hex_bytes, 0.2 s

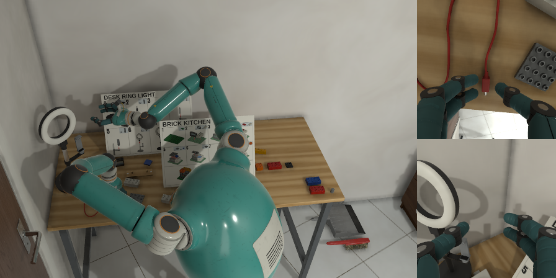R -424 1101 1373, -92 17 36, 36 -3 93, 49, tips 0 -34 146, 12 33 146, -12 32 146. L -352 1379 1130, 1 100 -1, 98 0 21, 23, tips 0 21 145, 12 -19 147, -12 -19 147. Base. Camera 1416, 2 67 75, 100 -3 0

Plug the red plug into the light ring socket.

8008008008008008009BD8008008008008008008008008007FA7F7863800800800D968007EF7FE80080F7FE80080F7FE800800800
